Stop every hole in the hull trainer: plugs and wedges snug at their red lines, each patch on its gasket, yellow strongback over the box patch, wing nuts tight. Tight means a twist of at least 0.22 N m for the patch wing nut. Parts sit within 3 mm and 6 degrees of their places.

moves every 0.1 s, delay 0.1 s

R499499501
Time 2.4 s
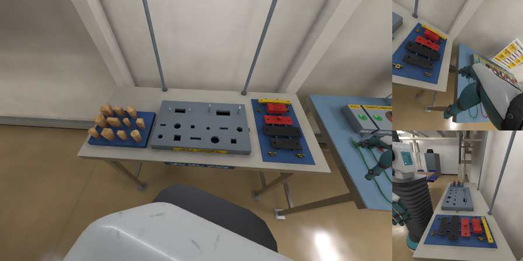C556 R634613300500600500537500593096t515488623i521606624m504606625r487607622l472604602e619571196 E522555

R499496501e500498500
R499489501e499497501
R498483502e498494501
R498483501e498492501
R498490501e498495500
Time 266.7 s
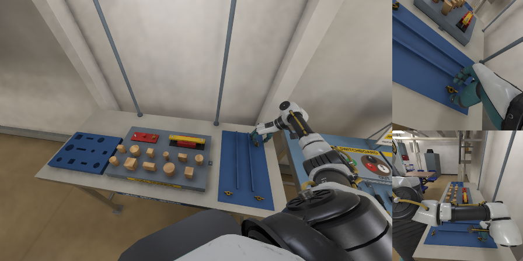C549 R584667375500600500402500519029t515525625i524569625m506569625r490540566l478539559e590599299 E477549

R498514498
R499509498
hold
hold
Rt500506499i500496500m500496500
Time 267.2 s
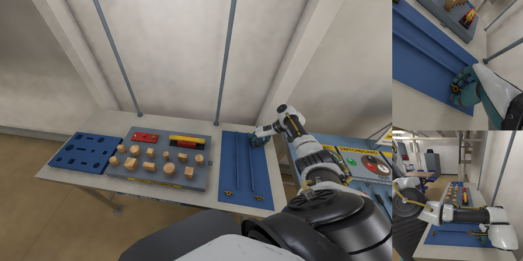C549 R584671375500600500402500519028t514525625i524569625m506568625r490540566l478539559e587601301 E477549

R498499499
Ri500495500m500495500
Rt500504500i500495500m500495500
Ri500495500m500495500
Rt500503500i500495500m500495500
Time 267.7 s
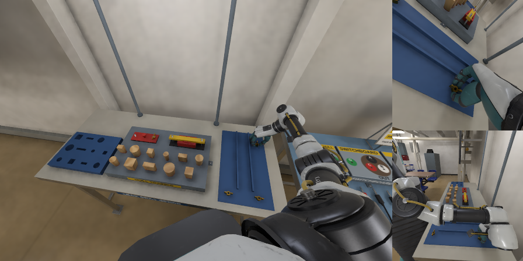C549 R584671375500600500402500519015t515531624i524561625m506561625r490540566l478539559e587601301 E477549

Rt500504500i500495500m500495500
Rt501500500i500495500m500499500
Rt500502499i499499499m500499499
R500491499t501507498i499498499m500497498r500500499l501501499
R500477499t501512497i499496498m500495498r500500497l501501498
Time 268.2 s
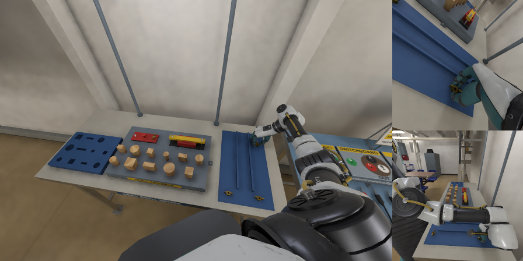C549 R584670375500600500402500519012t515531624i524559625m506558625r490540566l479539559e587600300 E477549

R500460499t501512497i499495498l501500497
R499446498i499494498m499495498r500500497l501500497
R489442498r500500497
R472447498r500500497l500500498
R455461498r500500497l500500498
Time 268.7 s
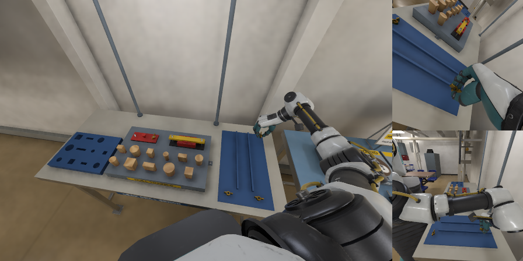C549 R579647375500600500402500518010t515533624i524559625m506557625r490540561l479539555e600589295 E477549

R442476498
R437489498r500501497l500501498
R434494499500499501500
R433495499
R434495499r499501499l500501499
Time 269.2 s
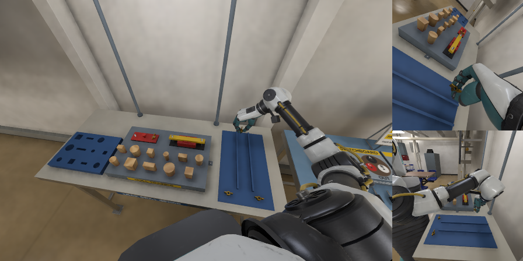C549 R548640374500600500402500518010t515533624i524559625m506557625r491541557l479540552e591600296 E477549

R434496499
R434496499500499500500
R433495499t500511497r500502499l500501499
R434495498
R434495498
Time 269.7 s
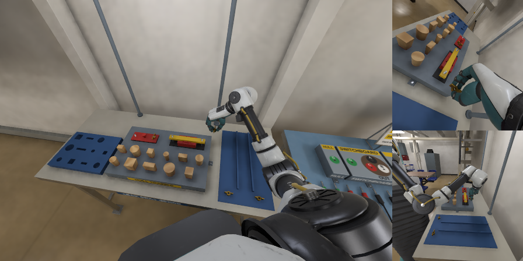C549 R514639374500600499401500517010t515533624i524559625m506557625r490543556l478542551e559618301 E477549

R435496498501499500500
R434495498
R436496498
R438496498
R441497498
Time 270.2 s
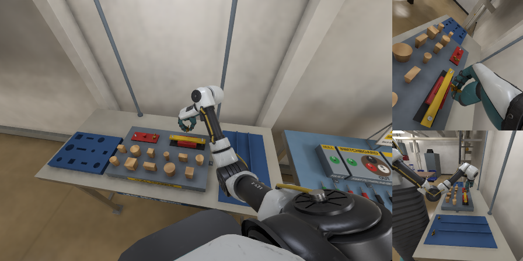C549 R482637373500600500401500516010t515533624i524559625m506557625r490543556l478542551e524619302 E477549

R452500498
R470507498
R486509498
hold
hold
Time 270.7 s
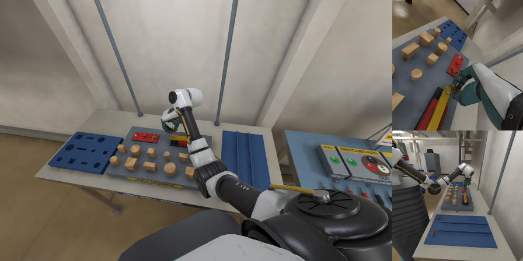C549 R468640373500600500401500516010t515533624i524559625m506557625r490543556l478542551e512616300 E477549

R500498499
hold
R499499499
R500505499500499499500
R501511500
R501512500
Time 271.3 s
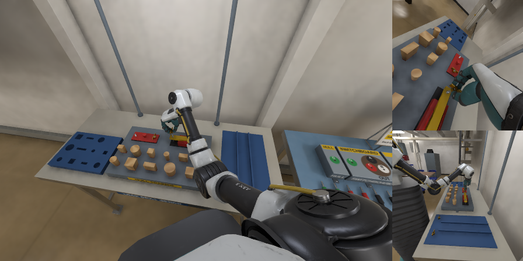C549 R468642373500600500401500515010t515533624i524559625m506557625r490543556l478542551e512616300 E477549

R501508499t500510497i498493498m500496499
R500505498
R499504498
R499503498
R499503499
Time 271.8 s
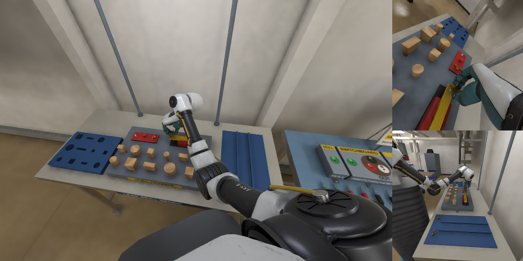C549 R468646373500600500401500515010t514533624i524559626m506558626r490543556l478542551e512617299 E477549

R500502499
hold
hold
hold
R500500499
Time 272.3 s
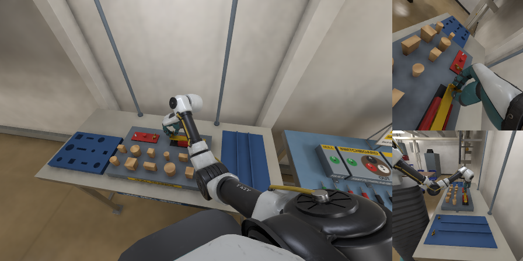C549 R468647373500600500401500515010t514533624i524559626m506558626r490543556l478542551e513617299 E477549

R500502499
R500503499
R500503499
hold
hold
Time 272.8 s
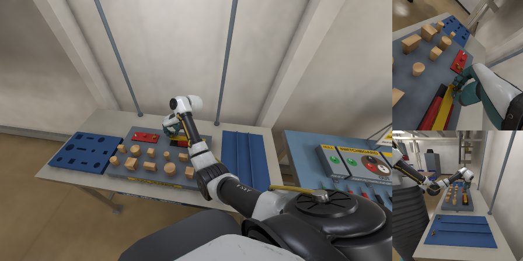C549 R468649373500600500401500515009t514533624i524559626m506557625r490543556l478542551e513618299 E477549

Rt501508498i499495498m500497499
Rt500503499i500498499m500499499
Rt500499500i500501500m500501500
Rt500497500i500503500m500503500
Rt500495500i500505500m500505500
Rt500491500i500510500m500512500r500498504l500498503
Rt501494500i500508500m500509500r500499504l500499503
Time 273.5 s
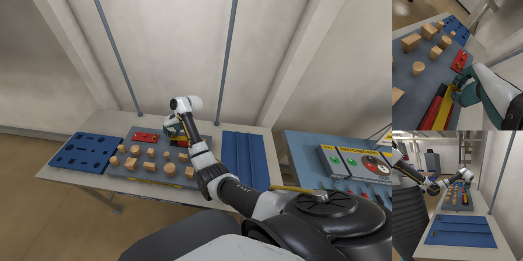C549 R468649373500600500401500515022t514528624i524565626m506564625r490542557l478541551e513618298 E477549

Rt501497500i500504500m500505500r500498507l501498506
Rl501499503
Ri500499500r500500503l500500503
Rr500500502l500500502
Rr500500502
hold
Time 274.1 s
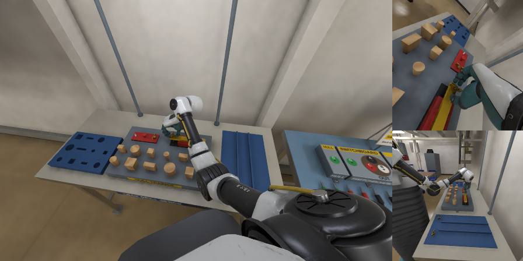C549 R468649373500600500401500515029t515524624i524569626m506569625r490540565l478540558e513618298 E477549

Rr500500501l500500501
Rr500500501
hold
R501491499l501499501
R504478500
R519472503500503500500
R540477507500507500500
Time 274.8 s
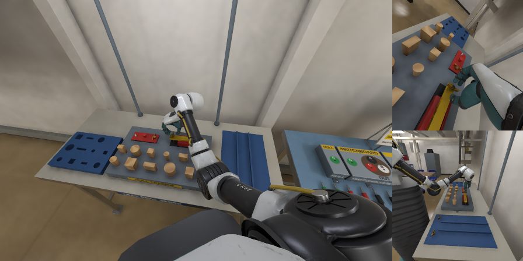C549 R471643374500600500401500517029t515524624i524569626m506569625r490540566l479539560e515617300 E477549

R558487510500513500500
R565493512500518500500
R567497512499522500500
R565498511500524500500
R565498511500526500500
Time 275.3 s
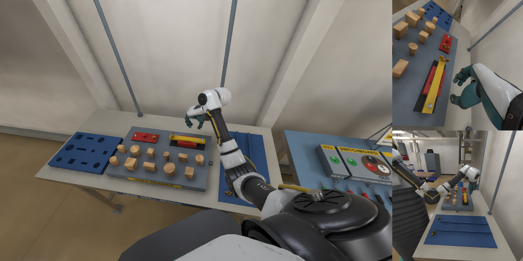C549 R503639381500600500412500547029t515524624i524569626m506569625r490540566l479539560e543621300 E477549

R565498512500527500500
R566498512500528500500
R565498512500527499500
R565499512501526499500
R566498512501524500500
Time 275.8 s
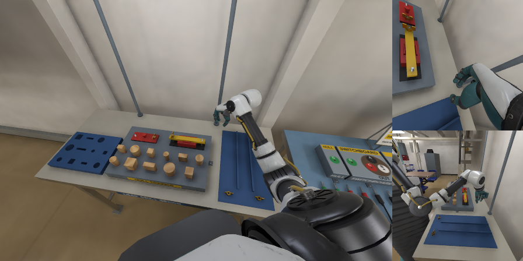C549 R537639388500600500444501583029t515524624i524569626m506569625r490540566l479539560e573616296 E477549

R564503511500520500500
R563512512500516499500
R550526509500511499500
R529541505
R512546501
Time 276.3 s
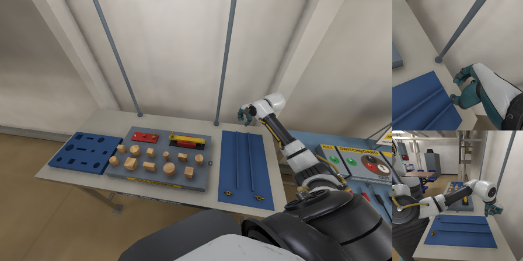C549 R564650393500600499467501594029t515524624i524569626m506569625r490540566l479539560e586608292 E477549

R502540499
R498525499
R498509499501500500500
hold
R499498499
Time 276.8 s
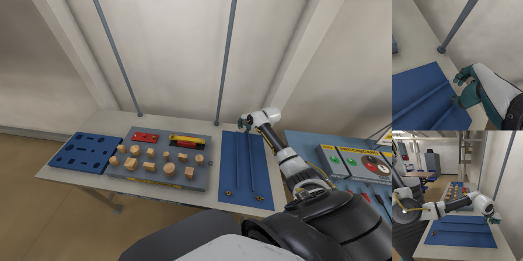C549 R566662393500600500467500594029t515524624i524569626m506569625r490540566l479539560e582612291 E477549

hold
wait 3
R499498500
hold
hold
hold
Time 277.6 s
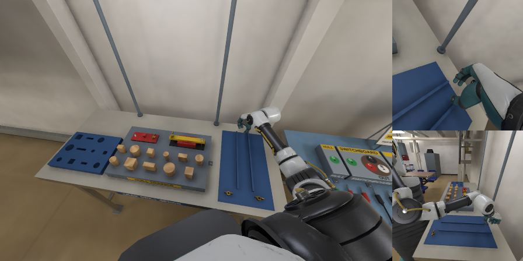C549 R565662394500600500466500594029t515524624i524569626m506569625r490540566l479539560e582613291 E477549

B500502497
B500509489
B499519478
B499529467
B499539457
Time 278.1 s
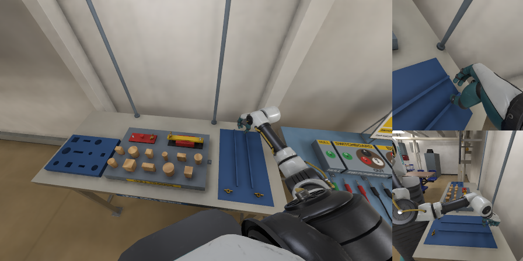C549 R564662393500600499466500594029t515524624i524569626m506569625r490540566l479539560e579613290 E477549

B500547448
B500553440
B501559433
B501562429
B501564426
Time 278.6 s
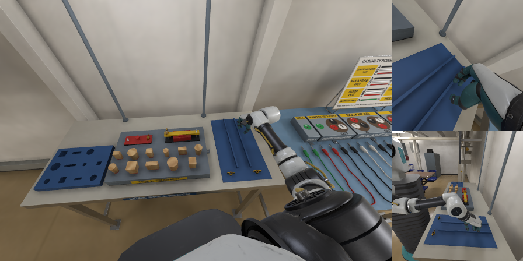C549 R565661394500600500466500594029t515524624i524569626m506569625r490540566l479539560e581613292 E477549

B501565425
B501564427
B501561430
B501556437
B500550443
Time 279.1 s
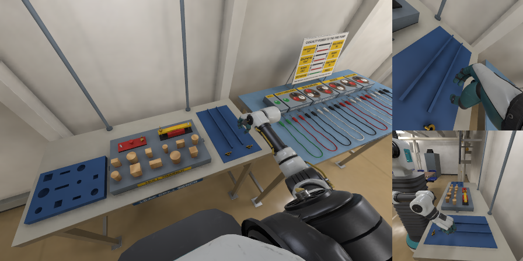C549 R566661394500600500466500594029t515524624i524569626m506569625r490540566l479539560e582613293 E477549

B500543450
B500535460
B499526470
B499516482
hold
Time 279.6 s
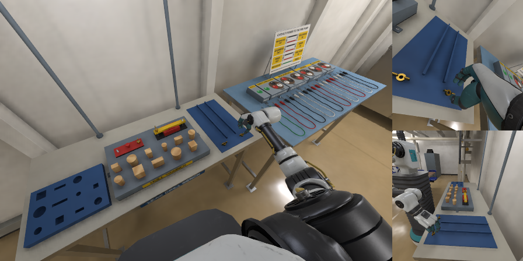C549 R567661394500600500466500594029t515524624i524569626m506569625r490540566l479539560e583612293 E477549

hold
hold
hold
hold
hold
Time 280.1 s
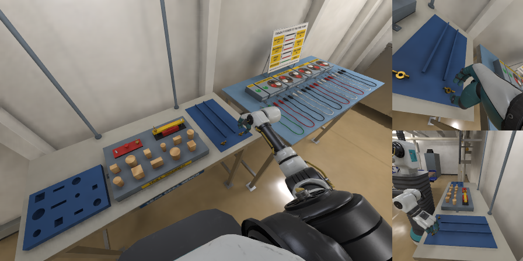C549 R565662394500600500467500594029t515524624i524569626m506569625r490540566l479539560e581613291 E477549

hold
hold
hold
hold
R499499499
